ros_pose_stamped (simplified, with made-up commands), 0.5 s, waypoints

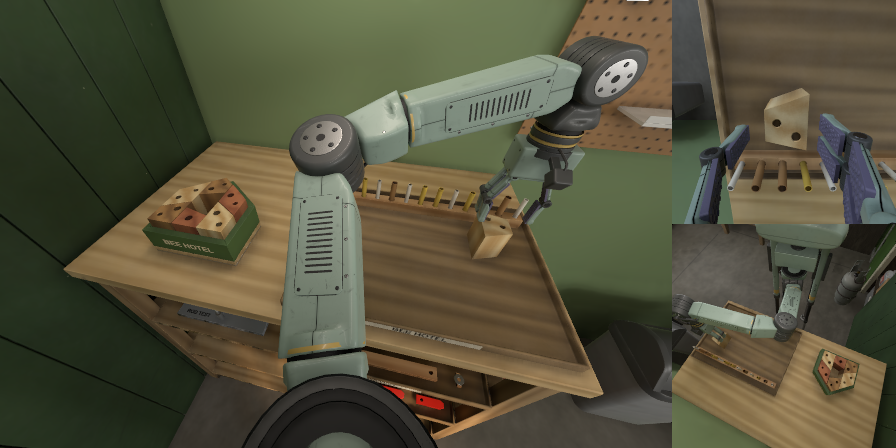R 618 -321 115, -1 0 -100, 20 98 -1, 76. Base. Head 2 45. Camera 237 3 451, 71 2 -70, 3 -100 0
pose: {position: {x: 0.6183, y: -0.3207, z: 0.1153}, orientation: {x: -0.100, y: -0.995, z: 0.002, w: 0.004}}
gripper: {position: 0.0761}
base: {forward: 0.0000, left: 0.0000, turn_left: 0.000}
head: {pan: 0.031, tilt: 0.781}

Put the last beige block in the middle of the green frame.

pose: {position: {x: 0.6193, y: -0.3199, z: 0.0922}, orientation: {x: -0.095, y: -0.995, z: 0.003, w: 0.004}}
